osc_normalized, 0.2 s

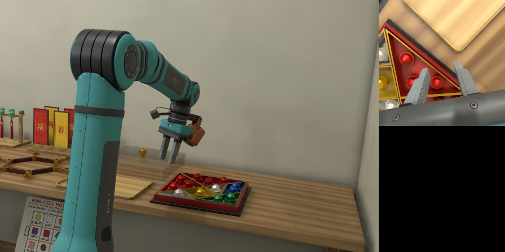R 617 187 101, -18 11 -98, 31 95 5, 42. Camera -536 -620 468, 83 53 -18, 54 -84 7

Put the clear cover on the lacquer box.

[0.174, 0.278, -0.004, -0.041, -0.069, 0.002, 0.23]
